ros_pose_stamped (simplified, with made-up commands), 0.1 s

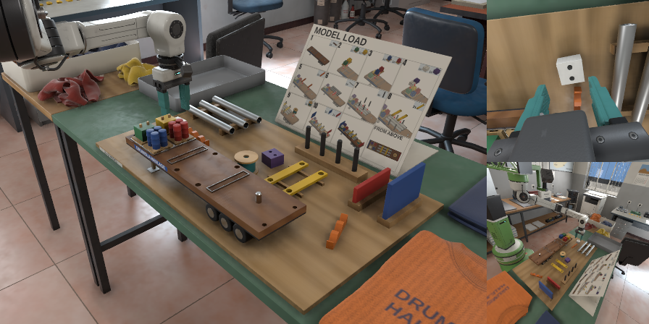R 879 176 83, -1 -1 -100, 97 -23 -1, 58. Base. Camera -16 -606 606, 73 46 -51, 52 -85 -2
pose: {position: {x: 0.8787, y: 0.1759, z: 0.0827}, orientation: {x: -0.784, y: -0.621, z: 0.006, w: 0.001}}
gripper: {position: 0.0581}
base: {forward: 0.0000, left: 0.0000, turn_left: 0.000}

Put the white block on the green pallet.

pose: {position: {x: 0.8856, y: 0.1821, z: 0.0664}, orientation: {x: -0.782, y: -0.623, z: 0.000, w: -0.002}}
base: {forward: 0.0001, left: -0.0001, turn_left: 0.000}
